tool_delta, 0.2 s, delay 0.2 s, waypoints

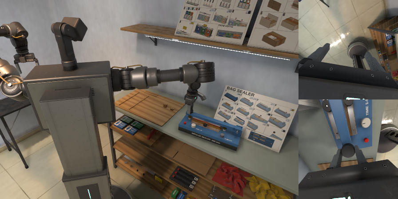R 276 739 1076, 0 100 0, -52 0 -85, 39. L -828 506 1222, 0 100 0, 98 0 19, 110. Base. Camera 864, 0 52 86, 100 1 0

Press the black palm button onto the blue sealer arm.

R501500503499500501491 L500499500 B500500500
